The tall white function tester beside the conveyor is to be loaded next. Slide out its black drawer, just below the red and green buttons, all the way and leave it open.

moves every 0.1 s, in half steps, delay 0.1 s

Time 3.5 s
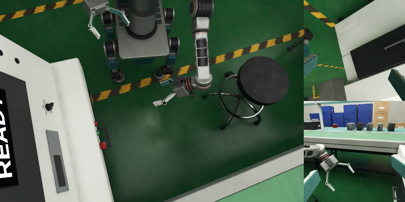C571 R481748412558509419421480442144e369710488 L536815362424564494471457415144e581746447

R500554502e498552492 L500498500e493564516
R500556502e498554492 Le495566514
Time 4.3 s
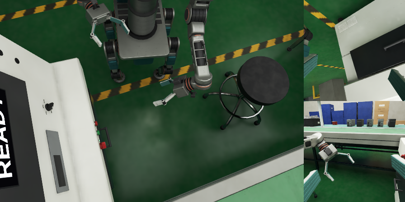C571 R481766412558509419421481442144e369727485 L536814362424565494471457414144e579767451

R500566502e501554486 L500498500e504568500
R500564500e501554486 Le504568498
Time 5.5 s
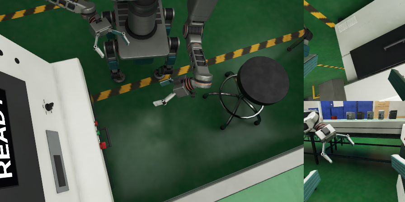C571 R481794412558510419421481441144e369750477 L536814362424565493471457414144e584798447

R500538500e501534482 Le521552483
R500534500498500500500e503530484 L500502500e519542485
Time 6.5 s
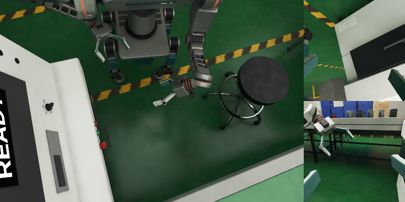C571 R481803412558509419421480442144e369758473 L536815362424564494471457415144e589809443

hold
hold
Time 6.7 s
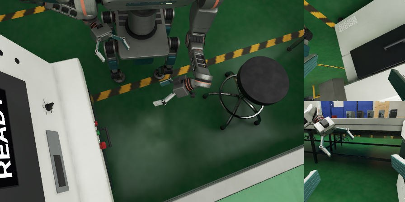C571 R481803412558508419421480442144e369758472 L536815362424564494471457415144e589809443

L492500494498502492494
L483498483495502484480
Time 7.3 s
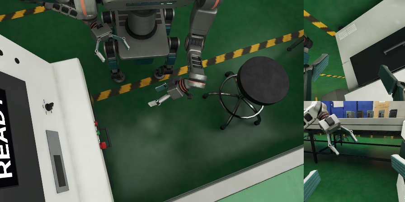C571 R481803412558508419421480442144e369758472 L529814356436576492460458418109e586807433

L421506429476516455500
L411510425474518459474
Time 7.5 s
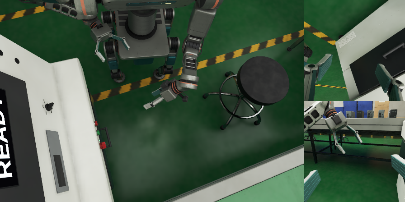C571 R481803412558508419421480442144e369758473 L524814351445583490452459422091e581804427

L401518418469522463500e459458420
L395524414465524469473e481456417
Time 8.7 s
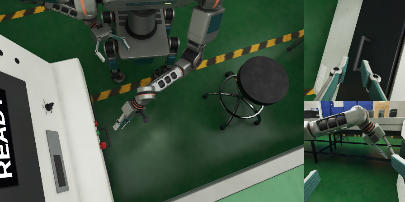C571 R481803412558509419421480442144e369758472 L485828320448572454428434477030e580793406

hold
L494504496494502506500
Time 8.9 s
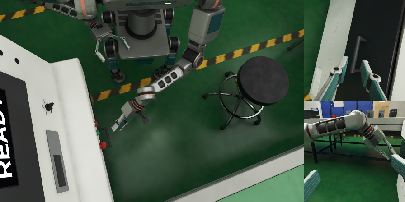C571 R481803412558509419421480442144e369758472 L484829320446569452430431481030e581794407

hold
L500502500
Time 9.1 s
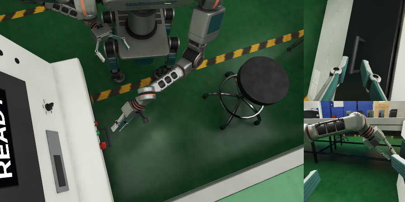C571 R481803412558509419421480442144e369758472 L483829319445568451431430482030e582794408

hold
hold
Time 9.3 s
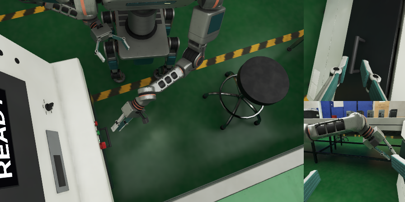C571 R481803412558509419421480442144e369758472 L483829319445568452431430482030e582794408

hold
Le519490481
Le535476461
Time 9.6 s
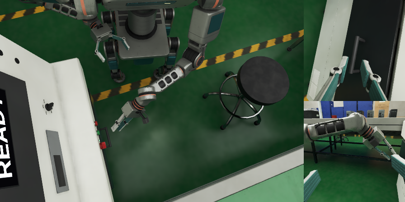C571 R481803412558509419421480442144e369758472 L483829320444568452431430482030e582794407

Le548462444
L500500500e550452438
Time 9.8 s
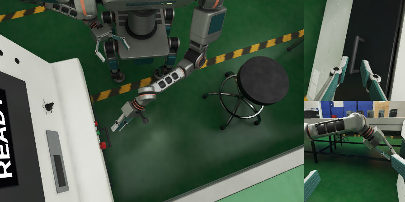C571 R481803412558509419421480442144e369758472 L483829319445567451431430482030e586792404

Le548444436
Le544440438
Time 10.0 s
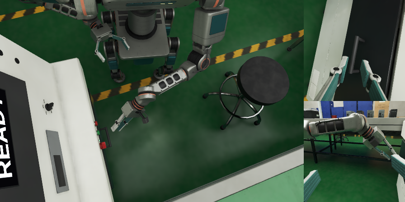C571 R481803412558509419421480442144e369758472 L483829319445567451431430482030e589788399

Le538436437
L498508496e524440445
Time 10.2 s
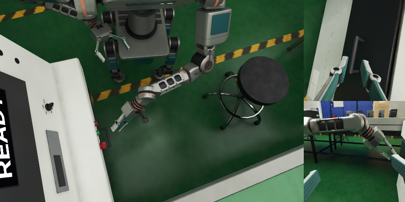C571 R481803412558509419421480442144e369758472 L483829319445567451431430482030e592783394

L488520488e499456462
L479530477500500500500e473474477
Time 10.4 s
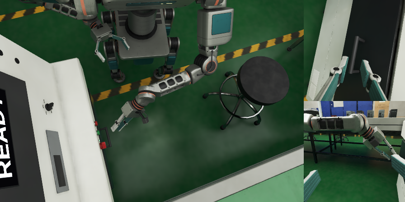C571 R481803412558509419421480442144e369758473 L483830319445567451431430482030e593779390

L469538471500498500500e452488488
L465542467
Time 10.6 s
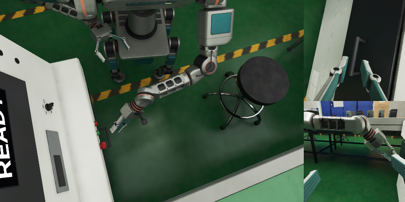C571 R481803412558509419421480442144e369758473 L481833317445567451431430482030e590778389

L463546465
L463546465
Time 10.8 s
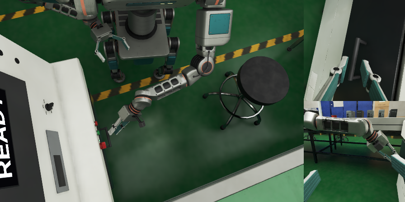C571 R481803412558509419421480442144e369758472 L478836314445568451431430481030e585777389

L461546465
L465542467
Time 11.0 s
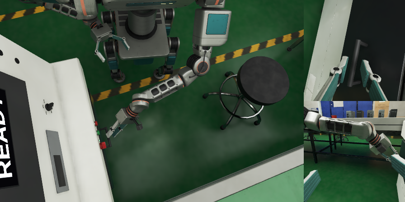C571 R481803412558509419421480442144e369758472 L475840311445567451431430481030e580776389

L473534475
L483522483
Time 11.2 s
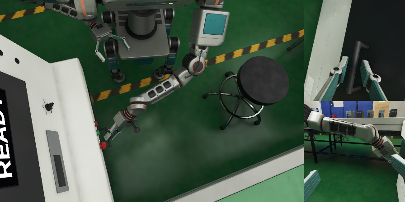C571 R481803412558509419421480442144e369758472 L472843309445567451431430481030e574775389

hold
hold
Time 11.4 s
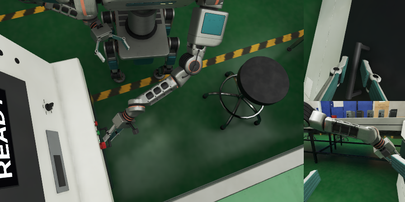C571 R481803412558509419421480442144e369758472 L471844308445567451431430481030e572775389

hold
L500502500500500500470
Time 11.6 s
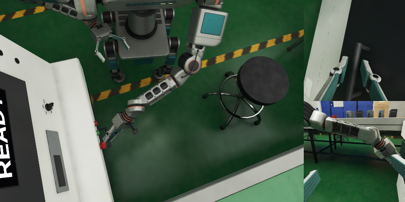C571 R481803412558509419421480442144e369758472 L471844308445567451431430481030e571775389

hold
hold
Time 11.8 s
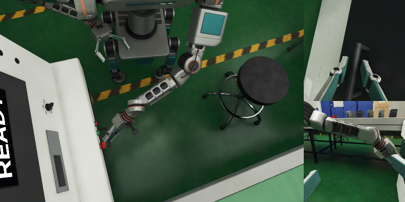C571 R481803412558509419421480442144e369758472 L471844308445567451431430481014e571775389

L500500500
hold
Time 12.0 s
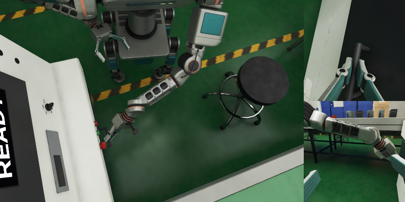C571 R481803412558509419421480442144e369758472 L471844308445567451431430481011e571775389

hold
L504500502
L514500505
L532500509
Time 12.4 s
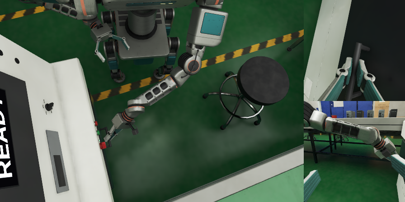C571 R481803412558509419421480442144e369758472 L471844308445567451431430481011e571775389

L557500516
L587500525e606524504
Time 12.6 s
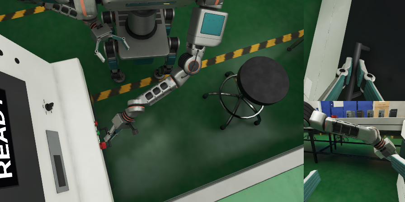C571 R481803412558509419421480442144e369758472 L471844308445567451431430481011e574776389

L613500532e632526509
L625500535e642524513
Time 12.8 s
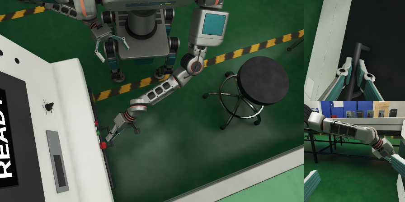C571 R481803412558509419421480442144e369758472 L477844309445567451432430481011e582778389

L631500537e643520519
L635500537e643516525
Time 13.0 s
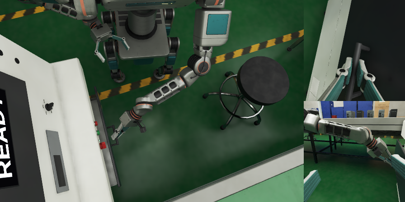C571 R481803412558509419421480442144e369758472 L485844312445567451432429481011e592779391

L637500537e639508529
L637500537e635502533
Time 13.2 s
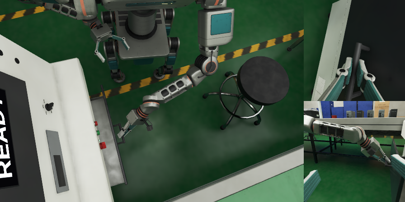C571 R481803412558509419421480442144e369758472 L494844314444567451432429481011e601781392

L639500537e633496537
L639500537e629490539
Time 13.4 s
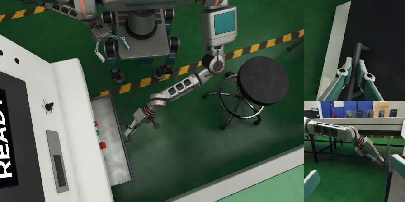C571 R481803412558508419421480442144e369758472 L503844317444567451432429481011e610781395

L641500537e626484543
L639500537e620478545
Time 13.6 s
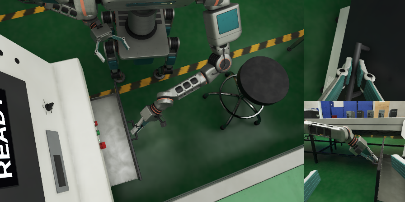C571 R481803412558509419421480442144e369758472 L511844319444567451432429481011e619780398

L635500535e614474544
L625500533e602472542
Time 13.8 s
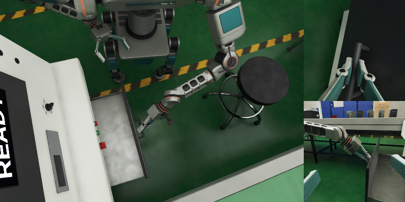C571 R481803412558508419421480442144e369758472 L520844322444567451432429481011e627779401

L613500528e591472539
L601500526e577472535
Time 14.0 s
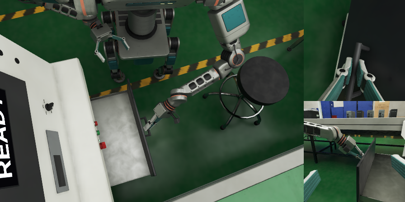C571 R481803412558509419421480442144e369758472 L528844324444567451432429481011e633777403

L587500521e565476530
L573500517e553478526
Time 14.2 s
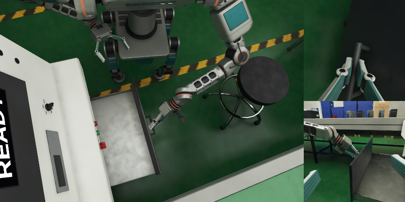C571 R481803412558509419421480442144e369758472 L534844326444567451432429481011e637775405

L563500514e543482522
L552500512e535486519
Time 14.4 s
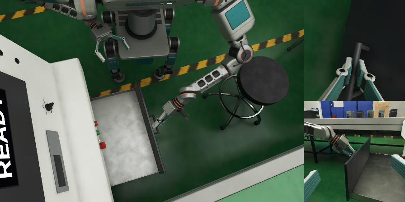C571 R481803412558509419421480442144e369758472 L538844327444567451432429481011e640774407

L544500508e527490515
L534500505e520492513
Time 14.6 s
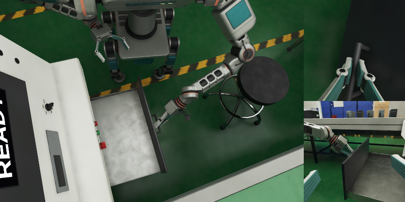C571 R481803412558509419421480442144e369758472 L540844327444567451432429481011e641773407

Le516494511
hold
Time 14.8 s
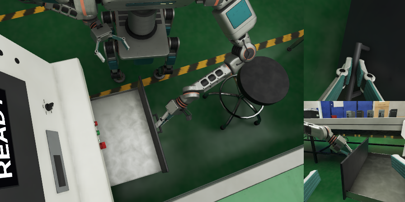C571 R481803412558509419421480442144e369758472 L541844327444567451432429481011e642773407

hold
L526500503498498496533
hold
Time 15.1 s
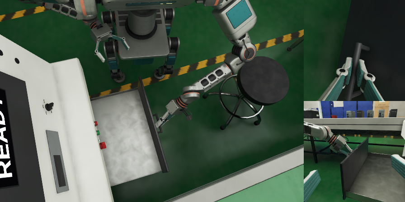C571 R481803412558509419421480442144e369758472 L541844328444567451432429481011e642773407

hold
L510500502
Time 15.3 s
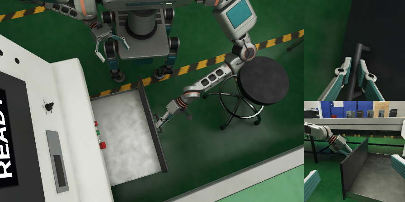C571 R481803412558509419421480442144e369758472 L544844328445567451431430481035e644773409

hold
hold
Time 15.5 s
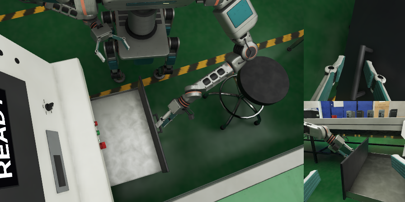C571 R481803412558509419421480442144e369758472 L544844328445567450431430481045e643773409

L502494502
L512484510
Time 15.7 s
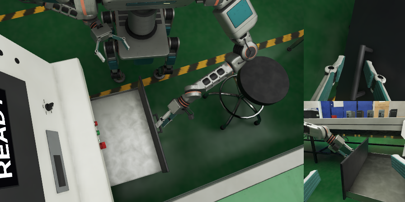C571 R481803412558509419421480442144e369758472 L544844328445567450431430481045e643773409

L525468521500500500506
L541452536
